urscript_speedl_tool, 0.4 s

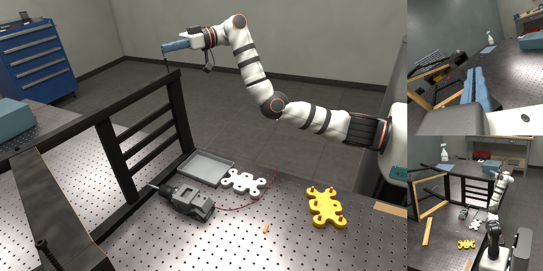R -134 227 805, -92 3 -39, -38 14 92, 3. Camera 627, -5 56 82, 100 10 0

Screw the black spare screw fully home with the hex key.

speedl(in_tool([-0.003, 0.013, -0.002, 0.56, 0.17, 0.06]), a=5)
rq_move(249)
